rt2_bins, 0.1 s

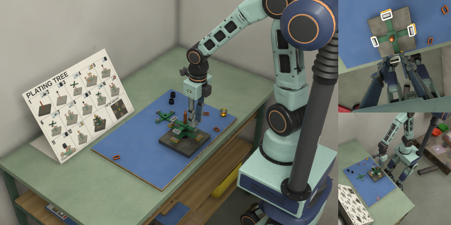R 372 8 155, 1 1 -100, -2 -100 -1, 29. Base. Camera -315 1052 1156, 48 -62 -61, -79 -61 0

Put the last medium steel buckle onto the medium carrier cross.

0 128 126 123 128 128 128 212 128 128 128
